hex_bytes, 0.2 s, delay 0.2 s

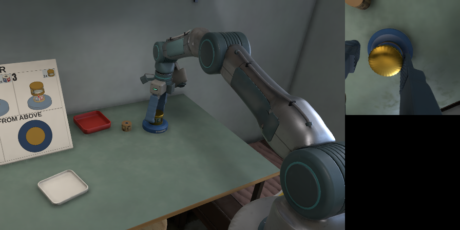R 20 665 1170, -1 100 -1, 40 1 91, 74. Base. Camera 1553, 5 50 87, 99 -11 0

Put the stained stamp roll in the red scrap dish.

7F68167A07E57E481D2DA800800800
